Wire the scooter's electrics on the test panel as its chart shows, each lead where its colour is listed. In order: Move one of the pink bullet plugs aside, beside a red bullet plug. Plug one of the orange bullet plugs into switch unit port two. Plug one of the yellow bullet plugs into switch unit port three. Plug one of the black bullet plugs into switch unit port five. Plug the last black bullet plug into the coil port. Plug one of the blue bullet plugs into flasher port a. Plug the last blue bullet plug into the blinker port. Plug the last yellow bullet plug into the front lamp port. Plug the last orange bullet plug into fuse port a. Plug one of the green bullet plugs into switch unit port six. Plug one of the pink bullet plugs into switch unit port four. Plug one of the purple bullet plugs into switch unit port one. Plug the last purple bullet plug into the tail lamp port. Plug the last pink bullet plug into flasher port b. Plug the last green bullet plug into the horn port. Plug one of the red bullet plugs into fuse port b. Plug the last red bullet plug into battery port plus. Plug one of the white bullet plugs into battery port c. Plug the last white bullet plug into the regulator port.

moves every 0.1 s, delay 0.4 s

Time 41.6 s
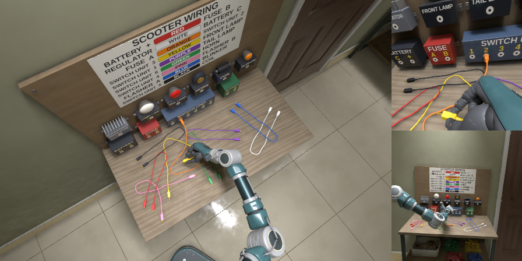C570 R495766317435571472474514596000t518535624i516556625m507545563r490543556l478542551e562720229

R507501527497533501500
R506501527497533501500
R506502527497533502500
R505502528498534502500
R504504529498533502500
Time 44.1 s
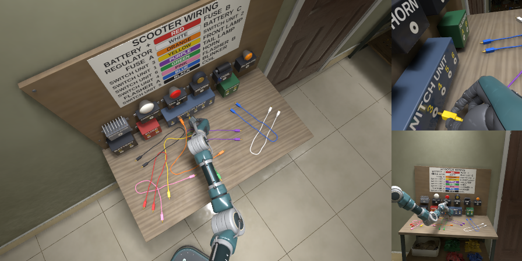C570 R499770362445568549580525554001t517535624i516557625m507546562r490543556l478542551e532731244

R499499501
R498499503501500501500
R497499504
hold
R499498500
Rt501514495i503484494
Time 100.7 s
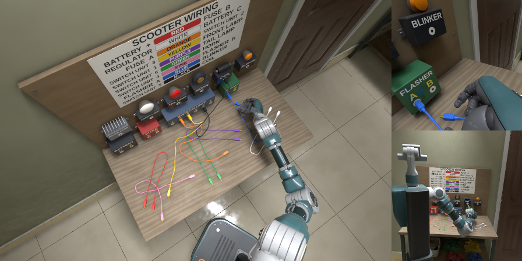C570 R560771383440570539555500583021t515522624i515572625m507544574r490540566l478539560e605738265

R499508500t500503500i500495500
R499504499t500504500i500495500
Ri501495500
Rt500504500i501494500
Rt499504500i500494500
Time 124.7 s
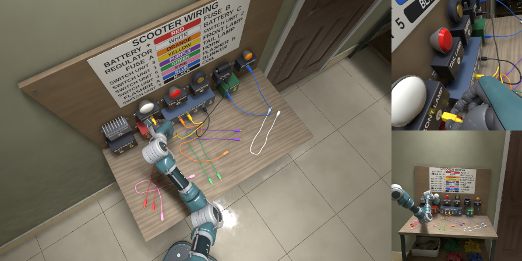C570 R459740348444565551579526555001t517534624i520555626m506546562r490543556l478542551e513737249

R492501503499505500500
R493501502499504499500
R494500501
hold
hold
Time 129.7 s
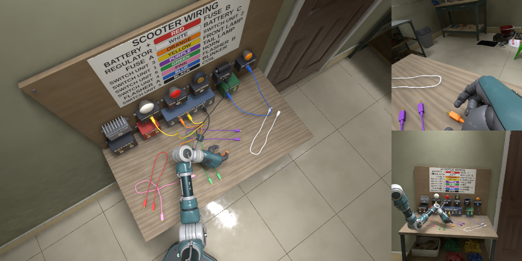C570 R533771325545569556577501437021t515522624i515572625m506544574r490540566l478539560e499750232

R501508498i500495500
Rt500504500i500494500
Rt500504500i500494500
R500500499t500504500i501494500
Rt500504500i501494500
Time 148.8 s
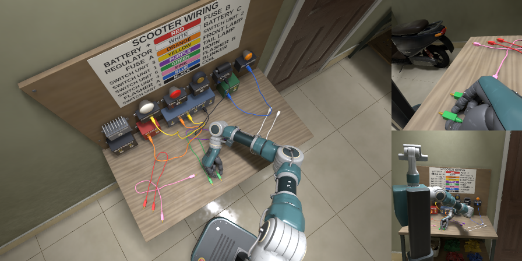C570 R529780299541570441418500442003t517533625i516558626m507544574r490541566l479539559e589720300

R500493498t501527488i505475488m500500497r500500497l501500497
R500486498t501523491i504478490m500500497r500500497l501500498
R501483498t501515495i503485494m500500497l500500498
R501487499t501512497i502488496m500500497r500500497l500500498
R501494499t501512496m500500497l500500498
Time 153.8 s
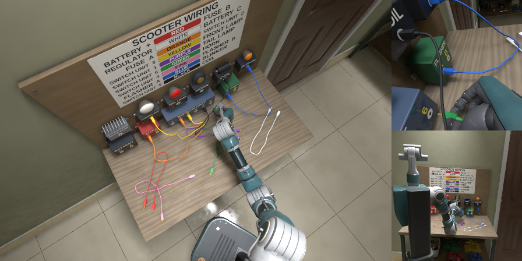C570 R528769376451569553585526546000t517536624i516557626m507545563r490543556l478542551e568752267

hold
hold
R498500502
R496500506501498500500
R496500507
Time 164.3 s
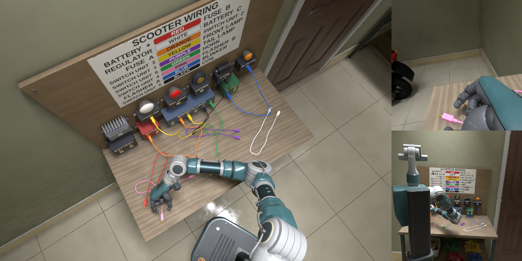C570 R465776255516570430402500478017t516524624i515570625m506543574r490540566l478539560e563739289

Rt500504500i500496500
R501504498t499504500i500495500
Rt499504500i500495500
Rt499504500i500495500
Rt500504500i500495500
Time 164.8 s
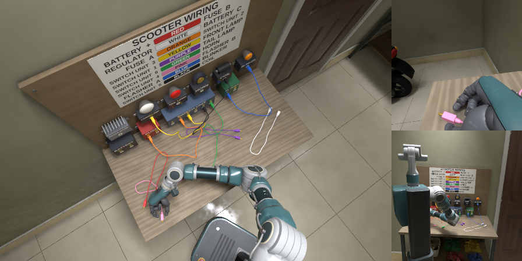C570 R464780254515571431403499478010t516529624i516565625m506543574r490540565l478539560e561741287

Rt500504500i500495500
Rt501500500i500499500
Rt501510497i502490496m500500499r501501500l501501499
Rt502520492i504480491m500500497r501501498l501500497
Rt503526489i505475488r501500497l501501497
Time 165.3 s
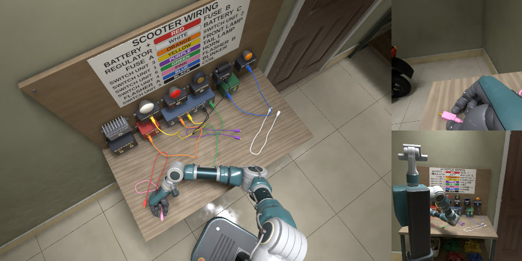C570 R464780254515571432403499478002t515534625i516558626m506543574r490539565l478539560e561741287

R502501499m500500497r500500497
R502496499i503475488m500500497r500500497l501500497
R502489499m500500497r500500497l500500498
R501483499t505522491i504479490m500500497l500500498
R501486499t504514496i502486495m500500497r500501497l500500498
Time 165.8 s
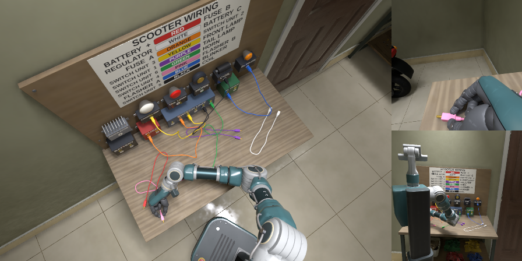C570 R464780254515571432403499477000t514536624i516556625m506544571r490540562l479540557e561741287

Rt504510497i501489496m500500497l500501498
Rm500500497r500501498l500501498
Rt504512496m500500497r500501498l500501498
Rt503512496i502489496
R500495498500501500500m500501498r499501499l500501499
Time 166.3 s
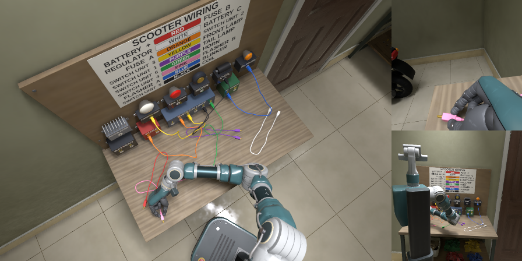C570 R465775254516571431403500478000t514535624i516556625m506544566r490540558l479540553e562740288

R501484499500503500500
R504475505500509499500
R511473518500519498500r500502499
R518479531500528497500
R523487538500531497500t502513496i502488496
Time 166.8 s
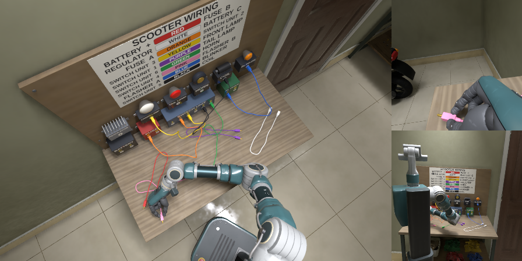C570 R465773254515570430402500479001t515535624i516557625m506545563r490541556l478541551e562739289

R524493540499531498500t502516494i502485494
R524495540499531498500t503518494i503483493
R525496539498532497500t504521492i504480491
R527496538498532497500t504523491i504478490e543485486
R527496537498531498500t505525489i505476488e538495476
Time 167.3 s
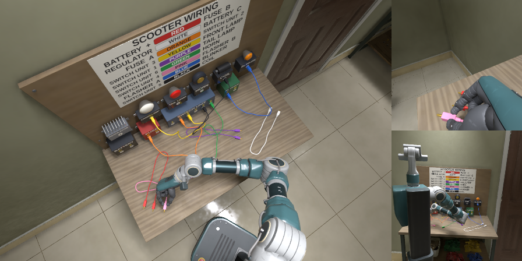C570 R472763270486570430403504524001t515535624i516557625m506545563r490543556l478542551e585731293

R527496537498531498500e532505467
R527496537498532498500t504525489
R528496537497532498500
R529497537497532498500
R528497537497532498500
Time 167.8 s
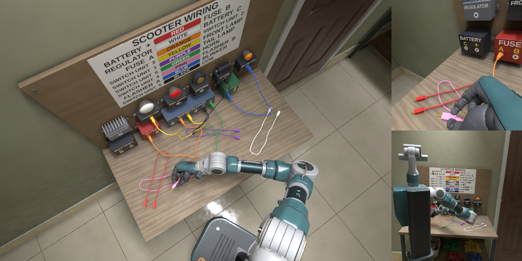C570 R485761293450569448434509575000t515536624i516556625m506545563r490543556l478542551e605726284

R527498537497532499500
R525497537497532499500
R523497538497532500500
R521497539497532500500
R519498540497532500500
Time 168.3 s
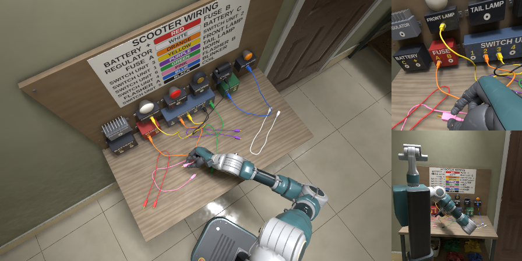C570 R499758313430568478483515597000t514536624i516556625m506545563r490543556l478542551e609736263

R516498540496533500500t504519492i504482491e459522496
R512498541496533501500t501495503i499507503m500499505r500498505l501499504e454520503
R508498542497532502500t501499503i499503503m500499512r500497511l501497509e449517510
R504500543497532502500t501501502i500501502l501498508e445514515
R500502543497532502500t500504500i500497500e441509519
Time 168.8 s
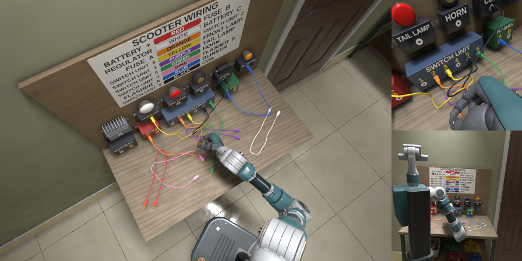C570 R508756335428567515537520591000t514541622i517550623m506545563r490543556l478542551e595748253

R497508540497530501500t501511496i502489496m500500501r500501500l500501500e444504519
R496510525498519501500t503521491i504479491m500500497r500500497l500500497
Rr500500497l501500497
R499502499t501510496i502489496m500500497r500500497l501500497
Rt501502499i501497499m500500497r500500497l501501498
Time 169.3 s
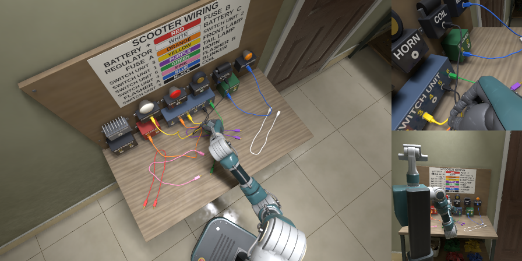C570 R510757358442566548577525559000t515542624i517552625m506544574r490541566l479540559e569754260

Ri501498499m500500497r500500497l500500498
R500499499m500500497r500500497l500500498
R501499495501499500500t500502499i500499499l500500499
R502497485502495498500t500494500i499506501m500500501r500500501l500500501
R501498471503490496500t500483500i498516501m500500505l500499504
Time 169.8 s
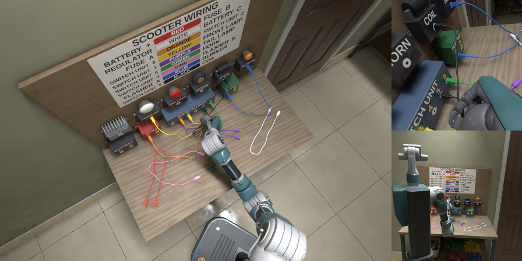C570 R510758359443566549578525557000t515541624i517552626m506544569r490540561l479540555e565754261

R501500456504485494500t500479500i498520500m500500506r500501505l500500503e535501475
R501503447506481493500t500484500m500499504l500500503e546498468
R502505444507479493500t500493500m500500502r500500504e551493465
R502506444508478494500l500500502e551488464
R502509444508479494500e551484464
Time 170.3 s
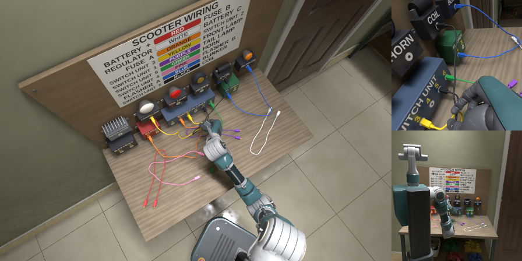C570 R510758346440568543570518570017t515524624i515569626m506544573r490541563l479539557e573755255

R501512451508481495500e544482468
R500518468505487497500e528486477
R500519485502494499500e513492486
R500512495e505497494
R499504499
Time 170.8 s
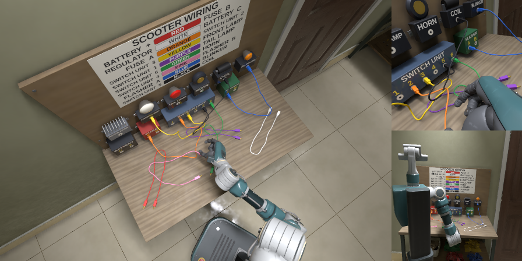C570 R511762321435569531544502590023t515520624i515574626m506544574r490540566l478539560e598749237

hold
Rt500501500
hold
hold
hold
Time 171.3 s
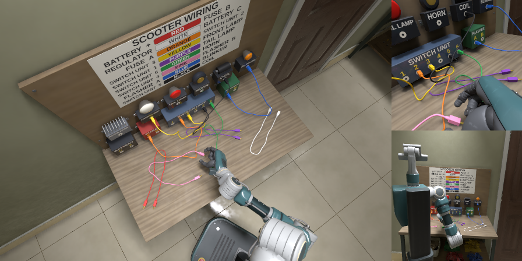C570 R511767317434570528539500592022t515521624i515574626m506544574r490540566l478539560e601747233

R499500500
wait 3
R499513506502495504500t500503500i500497500
R498526513504491508500t501505499i501495499
R500529512503492508500t500501500i500499500
R499522507502495505500t500503500i500497500
R499515502t501512498i501488498m500500498r500500498l501500498
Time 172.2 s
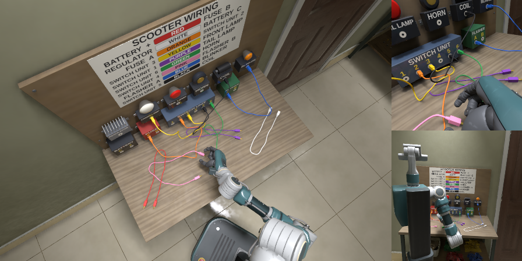C570 R511769318432568527537500593022t515522624i515574626m506544574r490540566l478539560e602746234

R499511500t500499500i500499500m499500500r499500500l501500500
Rt501508498i501492498m500500499r500500499l500500499
Rt499494501i499506501m500500501r500500501l500500501
R500502500500500501500i499504501
Rt499494502m500500501l500499502
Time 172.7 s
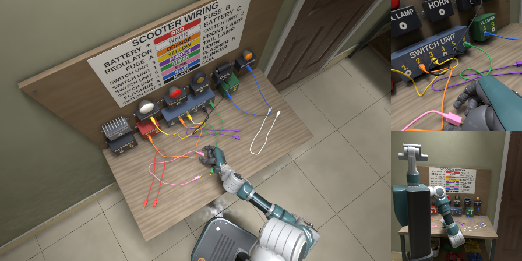C570 R510779322425562523529500596008t516531623i516564624m506544573r490540565l479539559e603746234

hold
Ri500499500
Rt500504500i500496500
R499502500t500507500i500494500l500501500
R499503500i500494500
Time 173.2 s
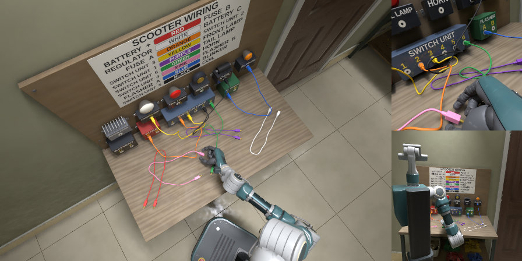C570 R511779322425562524530499596016t515525624i515569626m506544574r490540566l479538560e603746233

Rt500505500i500494500e502499504
Rt500505500i500494500
R499502500499500501500t500505500i500494500
Rt500505500i501494500
Rt500502499i500497499
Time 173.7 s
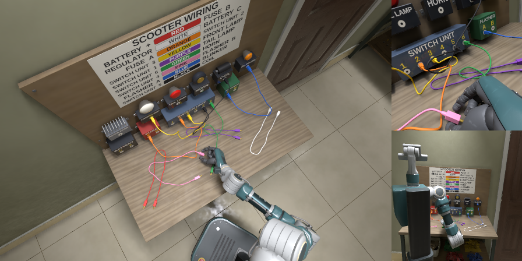C570 R511779322425562524530499595007t515531625i515563626m506544574r490540566l479539559e603746234

Rt501514496i502485495m500500498r500500499l500500499
Rt503524491i505476490m500500497r500500497l500500497
Rt504530487i506471486m500500497
R499499499m500500497r500500497l500500497
R499494498t504529488m500500497r500500497
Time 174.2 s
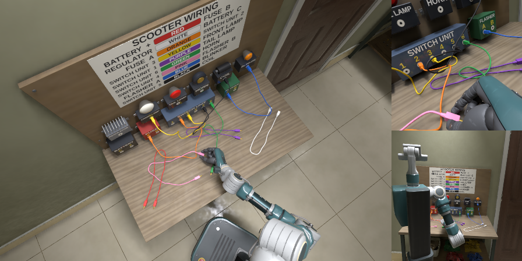C570 R511779322425562523530500595001t515535625i516557626m506544574r490540566l479539559e603745235

R499487498m500500497r500500497l500501498
R499483499m500500497r500500497l501501498
R500488499
R500495499m500500497r500501497l500501498
hold
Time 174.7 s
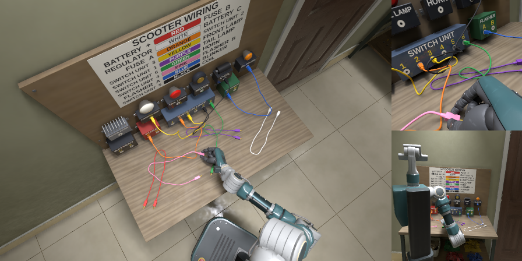C570 R511778322425562523530500596000t514536625i516556626m506544569r490540561l479539555e604745235

Rm500500497l500500498
Rr499501499l500501498
R499496497500501499500
R497487492500503499500m500501498r499501499
R493482480500507497500e490506487
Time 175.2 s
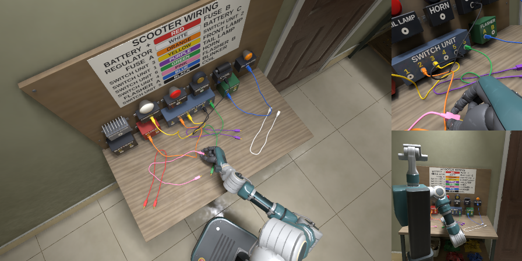C570 R511774322425561523530500595000t514536625i516556626m506544565r491541557l479541552e605744236

R488486463498514495500e479511478
R483493451497520494500r500501499e470514475
R480497447496523494500e463516480
R478500448496523494500e459516489
R476502449495523494500e453517497
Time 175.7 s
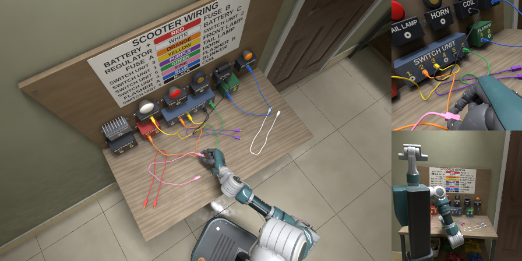C570 R508769312432566532543500590000t514536625i516556626m506545562r490542556l478542551e601747230

R473505450494523494500e446515496
R470507451494522495500e440512497
R470512454494520496500e446509504
R474521461496515497500e460507514
R482526473497509497500e476504518
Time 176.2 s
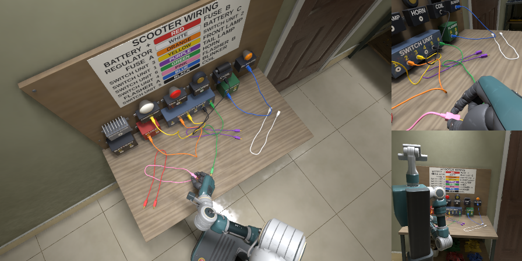C570 R499769289453574549572500569000t514536625i516556626m506545562r490543556l478542551e579755224

R492523486e490502515
R498515495e499501510
Re501500505
hold
hold
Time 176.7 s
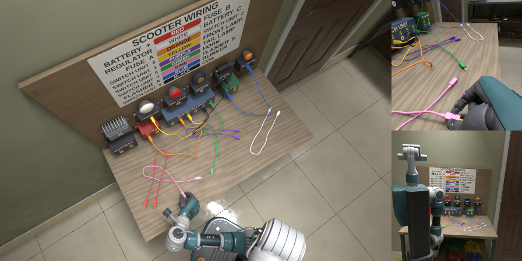C570 R488778273468578554586499551000t514536625i516556626m506545562r490543556l478542551e562758228

hold
hold
hold
hold
R500502499500500500500t502522492i504478491
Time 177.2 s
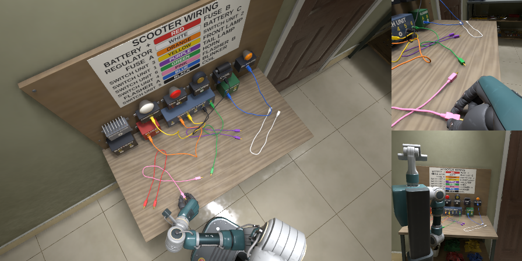C570 R489780273468579553586500551000t515536625i516556626m506545562r490543556l478542551e562758230

Rt501508498i501492498
Rt500499500i500501500
Rt500499500
Rt500498499i500501499
Rt500497500i500501500
Rt499494500i499505500m500500502r500499501l500499501
Rt499488500i499512499r500497503
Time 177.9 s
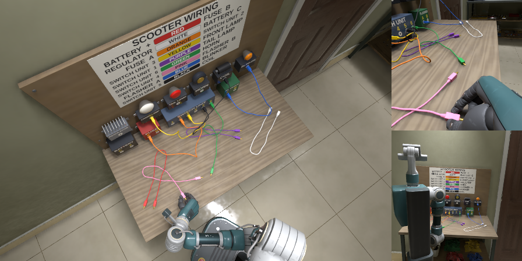C570 R489780273468579553586500551002t515535625i516559626m506545562r490543556l478542551e562758230

Rt499484499i499517498m500499507r500498506l500499504
Rt499485499i499517498m500497506l500499504
Rt499489499i499511499m500499508l501499506
Rt499497500i500504500m500500506r500500505l501499506
Rt500503501i500498502l501499504
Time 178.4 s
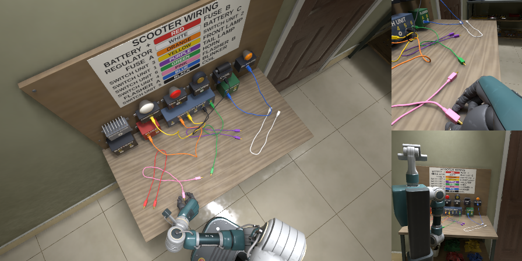C570 R488780273468579553586500551021t515522624i515572624m507544567r490540560l478540553e562758230

Rt500505501i500497502
Rt500505501i500496501
Rt500501500i500498500
Rt500507499i501492499m500500499r500500499l500500499
Rt501516497i502483497m500500497r500500497l500500497
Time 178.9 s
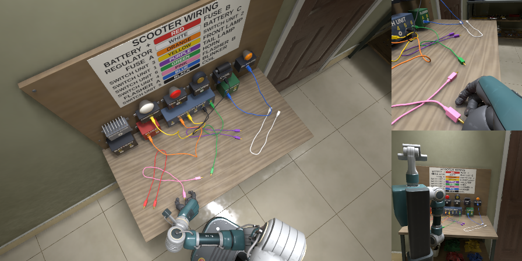C570 R489780273468579553586500551026t515519624i515577626m507543574r490540566l479539560e562758230

Rt502523494i503477494l501500497
R500500499t501515496i502485496m500500497r500500497
Rt499487503i498512503m500500502r500500502l500500502
Rt498482504i497516504r500500502l500500502
R500497499t498482503i497516503r500501503
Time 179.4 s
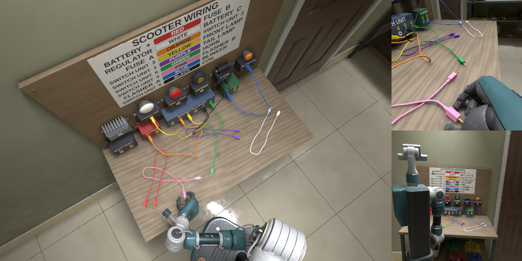C570 R488780273468579553586500551001t516536621i517559622m507543572r490540563l479539557e562758230

R500486499t499490501i499507501r500500502l500500501
R498473502t500498500r500500501e492500498
R490465516t500503499i500498499e480500503
R482467531t500504499i500497499
R477478542500496500500
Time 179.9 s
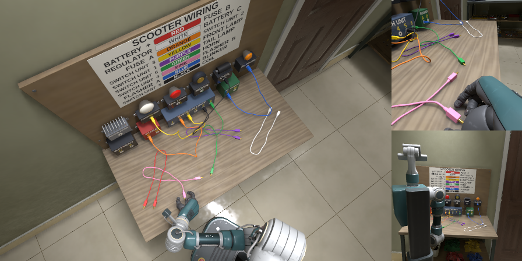C570 R489778273469579553586500551027t515518625i514575626m507543574r490540566l479539559e562758230

R479489542501490500500e488499533
R487495532501480501500e515500533
R496497519502470502500e540499531
R502497509502464502500e555496531
R504497506502463502500e560490535
